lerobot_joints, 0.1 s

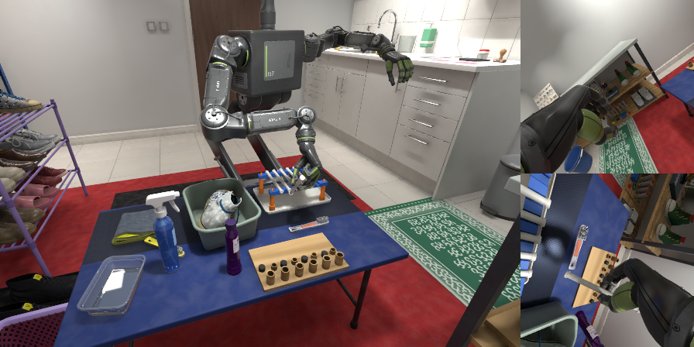R joints 45 35 -68 107 21 -97 11, 453 -219 188, -2 -71 -70, 78 43 -46, 8, tips 15 35 125, 23 58 126, 7 57 126, -10 42 58, -22 41 52. L joints 73 113 -74 121 119 -29 -28, 394 411 446, 36 -14 -92, -85 35 -39, 30, tips 15 -24 124, 21 -69 126, 4 -70 125, -13 -71 121, -27 -72 110. Torso joints 253. Base. Camera 980 -777 631, -70 54 -47, 61 79 0
{"right_j1.pos": 45.1, "right_j2.pos": 35.1, "right_j3.pos": -68.4, "right_j4.pos": 107.0, "right_j5.pos": 20.6, "right_j6.pos": -97.1, "right_j7.pos": 10.9, "right_grip.pos": 8, "right_thumb_x.pos": 15.3, "right_thumb_y.pos": 35.0, "right_thumb_z.pos": 124.6, "right_index_x.pos": 23.3, "right_index_y.pos": 58.0, "right_index_z.pos": 125.7, "right_middle_x.pos": 6.7, "right_middle_y.pos": 57.3, "right_middle_z.pos": 125.6, "right_ring_x.pos": -10.4, "right_ring_y.pos": 42.0, "right_ring_z.pos": 57.7, "right_little_x.pos": -21.6, "right_little_y.pos": 41.4, "right_little_z.pos": 52.0, "left_j1.pos": 72.7, "left_j2.pos": 112.7, "left_j3.pos": -74.2, "left_j4.pos": 120.9, "left_j5.pos": 118.9, "left_j6.pos": -28.8, "left_j7.pos": -27.6, "left_grip.pos": 32, "left_thumb_x.pos": 15.3, "left_thumb_y.pos": -24.4, "left_thumb_z.pos": 124.2, "left_index_x.pos": 21.0, "left_index_y.pos": -69.5, "left_index_z.pos": 125.6, "left_middle_x.pos": 4.0, "left_middle_y.pos": -70.1, "left_middle_z.pos": 125.5, "left_ring_x.pos": -12.6, "left_ring_y.pos": -70.7, "left_ring_z.pos": 121.3, "left_little_x.pos": -27.3, "left_little_y.pos": -72.3, "left_little_z.pos": 109.5, "t1.pos": 253.1, "forward.pos": 0.0, "left.pos": 0.0, "turn_left.pos": 0.0}

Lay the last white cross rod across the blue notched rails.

{"right_j1.pos": 44.2, "right_j2.pos": 30.2, "right_j3.pos": -65.7, "right_j4.pos": 107.6, "right_j5.pos": 30.4, "right_j6.pos": -100.0, "right_j7.pos": 9.4, "right_grip.pos": 0, "right_thumb_x.pos": 15.8, "right_thumb_y.pos": 42.5, "right_thumb_z.pos": 122.2, "right_index_x.pos": 23.3, "right_index_y.pos": 54.0, "right_index_z.pos": 124.7, "right_middle_x.pos": 6.3, "right_middle_y.pos": 52.8, "right_middle_z.pos": 123.7, "right_ring_x.pos": -10.6, "right_ring_y.pos": 42.1, "right_ring_z.pos": 57.6, "right_little_x.pos": -21.0, "right_little_y.pos": 41.0, "right_little_z.pos": 52.1, "left_j1.pos": 72.7, "left_j2.pos": 112.7, "left_j3.pos": -74.2, "left_j4.pos": 121.0, "left_j5.pos": 118.9, "left_j6.pos": -28.8, "left_j7.pos": -27.6, "left_grip.pos": 32, "left_thumb_x.pos": 15.4, "left_thumb_y.pos": -24.2, "left_thumb_z.pos": 124.3, "left_index_x.pos": 21.0, "left_index_y.pos": -69.7, "left_index_z.pos": 125.6, "left_middle_x.pos": 4.0, "left_middle_y.pos": -70.2, "left_middle_z.pos": 125.5, "left_ring_x.pos": -12.6, "left_ring_y.pos": -70.8, "left_ring_z.pos": 121.3, "left_little_x.pos": -27.4, "left_little_y.pos": -72.4, "left_little_z.pos": 109.5, "t1.pos": 253.1, "forward.pos": 0.1, "left.pos": 0.1, "turn_left.pos": 0.0}
